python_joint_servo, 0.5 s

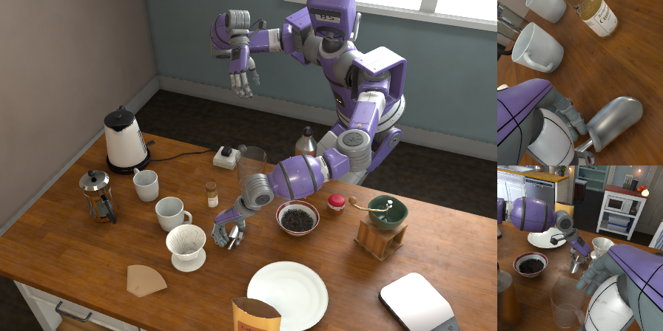R joints 107 36 -41 121 -89 88 -129, 411 -11 301, -26 34 -91, 79 61 0, 60, tips 15 9 124, 21 84 126, 4 85 126, -12 84 122. L joints 113 44 -95 61 97 -47 -44, 673 305 19, 12 30 -95, -62 77 16, 22, tips 15 -29 124, 21 -66 125, 4 -65 125, -12 -66 121. Torso joints 367. Camera 1068 1094 1121, -37 -64 -67, -86 50 -1
right.servo_j([1.871, 0.634, -0.711, 2.112, -1.557, 1.539, -2.254])
right.gripper.move(0.060)
right.move_thumb(0.015, 0.009, 0.124)
right.move_index(0.021, 0.084, 0.126)
right.move_middle(0.004, 0.085, 0.126)
right.move_ring(-0.012, 0.084, 0.122)
left.servo_j([1.976, 0.773, -1.663, 1.061, 1.690, -0.823, -0.771])
left.gripper.move(0.022)
left.move_thumb(0.015, -0.029, 0.124)
left.move_index(0.021, -0.066, 0.125)
left.move_middle(0.004, -0.065, 0.125)
left.move_ring(-0.012, -0.066, 0.121)
torso.move(0.367)

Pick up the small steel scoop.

right.move_thumb(0.015, 0.010, 0.124)
right.move_middle(0.004, 0.084, 0.126)
left.servo_j([1.965, 0.757, -1.645, 1.011, 1.729, -0.852, -0.817])
left.gripper.move(0.013)
left.move_thumb(0.015, -0.033, 0.124)
left.move_index(0.021, -0.061, 0.125)
left.move_middle(0.004, -0.061, 0.125)
left.move_ring(-0.012, -0.061, 0.121)
